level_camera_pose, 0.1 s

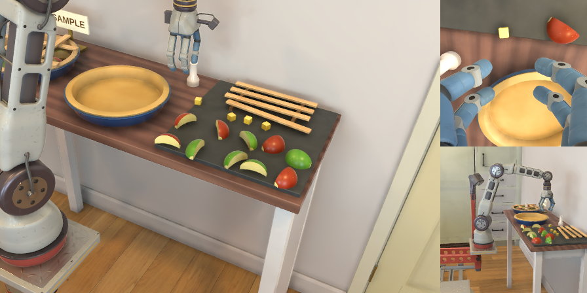R -59 539 1096, 1 100 0, -28 0 -96, 47, tips 18 -31 147, 18 31 147, -18 32 147, -18 -32 147. Base. Camera 683, 4 60 80, 100 -7 0
R485635524501600500472500404047t500500500i500500500m500500500r500500500 B500500500

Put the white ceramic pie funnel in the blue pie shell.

R486635526501600500474500404047
